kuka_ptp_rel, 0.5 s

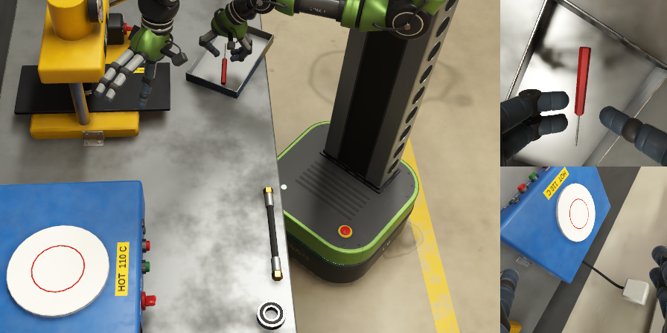R joints -8 38 84 0 -111 0, 778 -124 360, 77 11 -63, 62 9 78, 126, tips 0 -75 146, 12 74 147, -12 74 147. L joints -63 11 79 -13 -46 -161, 342 -253 57, 5 -7 -100, 64 -76 9, 27, tips 0 23 130, 12 -21 131, -12 -21 131. Torso joints 832. Camera 1324 611 1383, -46 -36 -81, -65 75 4

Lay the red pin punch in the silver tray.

L: PTP_REL {A1 2.37, A2 -9.73, A3 16.00, A4 -1.10, A5 -6.39, A6 1.23}
